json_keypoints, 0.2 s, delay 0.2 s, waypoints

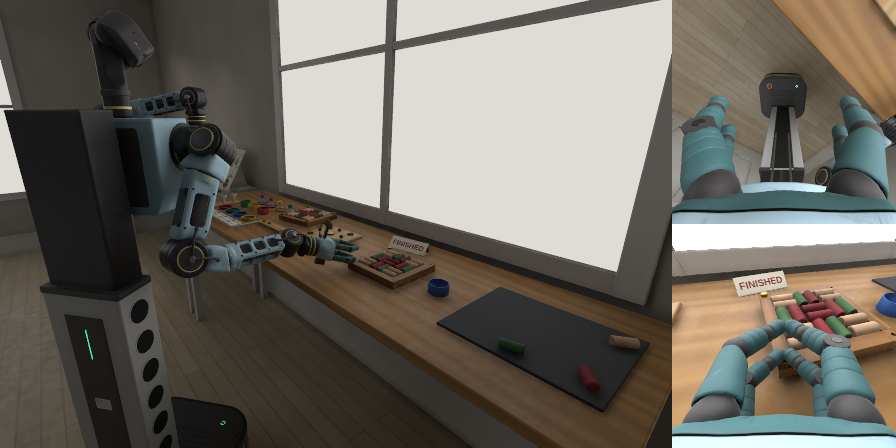R 320 -548 858, 56 -78 -29, -81 -59 1, 0, tips 19 -5 131, 19 7 131, -19 6 131, -19 -6 131. L 367 -5 1122, 0 0 -100, 0 -100 0, 112, tips 19 66 131, 19 -66 131, -19 -66 131, -19 66 131. Base. Camera -737 -724 1283, 93 20 -29, 21 -98 0
{"right": {"points": [253.2, -454.6, 892.5, 328.6, -542.0, 857.9, 312.4, -553.7, 858.1], "thumb": [18.6, -5.0, 130.8], "index": [18.6, 7.4, 131.0], "middle": [-18.6, 6.1, 131.2], "ring": [-18.6, -6.1, 130.6]}, "left": {"points": [367.3, -4.4, 1242.5, 367.4, -70.4, 1122.6, 367.4, 61.3, 1122.4], "thumb": [18.6, 66.1, 131.0], "index": [18.6, -66.1, 131.1], "middle": [-18.6, -66.1, 131.1], "ring": [-18.6, 66.1, 131.0]}, "base": [0.0, 0.0, 0.000]}

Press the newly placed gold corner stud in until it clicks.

{"right": {"points": [253.5, -455.6, 901.5, 328.8, -541.8, 864.0, 312.1, -553.9, 864.0], "thumb": [18.5, -1.6, 129.2], "index": [18.6, 3.3, 129.2], "middle": [-18.6, 0.5, 129.0], "ring": [-18.6, -1.7, 128.6]}, "left": {"points": [370.2, -8.2, 1242.5, 370.2, -73.9, 1122.4, 370.2, 57.8, 1122.5]}, "base": [0.2, 0.5, 0.000]}
